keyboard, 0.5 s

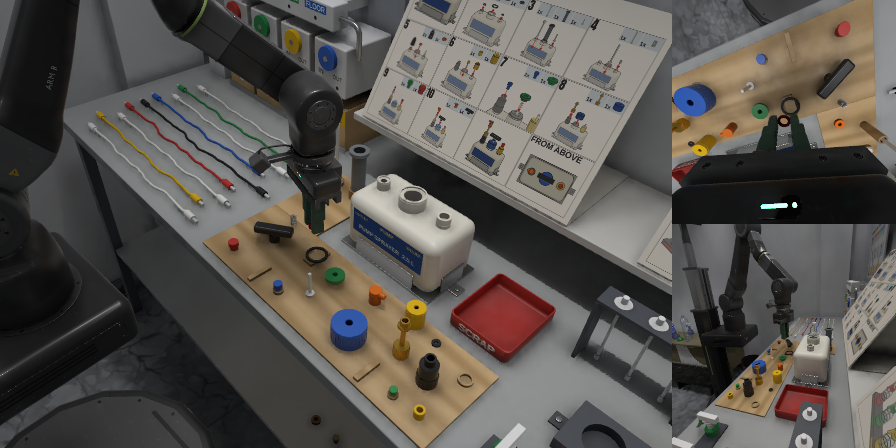R -31 622 741, 0 100 0, -46 0 89, 18. Base. Camera 1510, 1 65 76, 100 -1 0

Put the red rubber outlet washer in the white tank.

> d84 r50 w56 x6
